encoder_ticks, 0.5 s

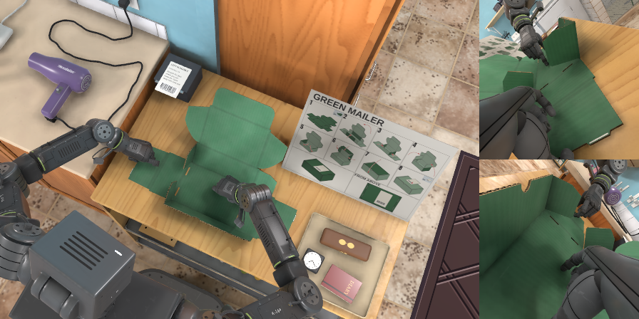R joints 35 33 -61 90 68 -50 -46, 466 -63 792, 11 0 -99, 13 99 1, 59, tips 14 -11 102, 13 85 105, 5 36 62, -8 34 55, -18 33 50. L joints 29 48 -51 81 99 -54 -77, 460 213 781, 3 -11 -99, -17 98 -12, 31, tips 12 -9 91, 13 -69 91, 5 -37 62, -8 -34 55, -18 -33 50. Torso joints 774. Base. Camera 86 -252 2230, 33 13 -94, 41 -91 2
2447,2429,1352,3072,2820,1478,1525,59,14,-11,102,13,85,105,5,36,62,-8,34,55,-18,33,50,2375,2591,1467,2969,3178,1435,1174,31,12,-9,91,13,-69,91,5,-37,62,-8,-34,55,-18,-33,50,774,0,0,2048

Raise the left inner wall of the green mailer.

2443,2423,1348,3056,2822,1483,1512,44,16,-7,103,16,75,107,5,37,62,-9,34,55,-17,32,50,2378,2590,1464,2986,3171,1437,1195,30,14,-10,91,13,-68,91,5,-37,61,-8,-34,55,-18,-33,50,773,0,0,2048
